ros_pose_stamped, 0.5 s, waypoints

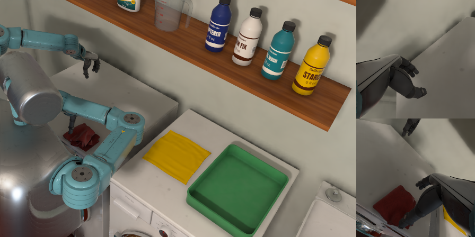R 401 122 938, 0 0 -100, 100 0 0, 96, tips 15 -12 123, 21 106 124, 4 106 125. L 642 317 976, 0 0 -100, -99 -14 0, 46, tips 15 -17 125, 21 -77 125, 4 -78 125. Base. Camera -302 -706 1982, 65 36 -67, 58 -80 14
right_pose: {position: {x: 0.4007, y: 0.1216, z: 0.9380}, orientation: {x: -0.709, y: -0.706, z: 0.001, w: 0.002}}
right_gripper: {position: 0.0960}
right_thumb: {thumb_x: 0.0150, thumb_y: -0.0125, thumb_z: 0.1229}
right_index: {index_x: 0.0211, index_y: 0.1056, index_z: 0.1243}
right_middle: {middle_x: 0.0039, middle_y: 0.1062, middle_z: 0.1254}
left_pose: {position: {x: 0.6415, y: 0.3166, z: 0.9761}, orientation: {x: -0.754, y: 0.657, z: -0.003, w: 0.001}}
left_gripper: {position: 0.0456}
left_thumb: {thumb_x: 0.0151, thumb_y: -0.0166, thumb_z: 0.1247}
left_index: {index_x: 0.0210, index_y: -0.0770, index_z: 0.1252}
left_middle: {middle_x: 0.0040, middle_y: -0.0775, middle_z: 0.1251}
base: {forward: 0.0000, left: 0.0000, turn_left: 0.000}

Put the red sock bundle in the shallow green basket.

right_pose: {position: {x: 0.3902, y: 0.1210, z: 0.8847}, orientation: {x: -0.732, y: -0.681, z: -0.009, w: -0.011}}
right_thumb: {thumb_x: 0.0150, thumb_y: -0.0127, thumb_z: 0.1235}
right_index: {index_x: 0.0210, index_y: 0.1051, index_z: 0.1246}
right_middle: {middle_x: 0.0039, middle_y: 0.1064, middle_z: 0.1254}
left_pose: {position: {x: 0.6413, y: 0.3168, z: 0.9762}, orientation: {x: -0.754, y: 0.657, z: -0.003, w: 0.000}}
left_gripper: {position: 0.0460}
left_thumb: {thumb_x: 0.0153, thumb_y: -0.0163, thumb_z: 0.1247}
left_index: {index_x: 0.0210, index_y: -0.0768, index_z: 0.1252}
left_middle: {middle_x: 0.0040, middle_y: -0.0780, middle_z: 0.1253}
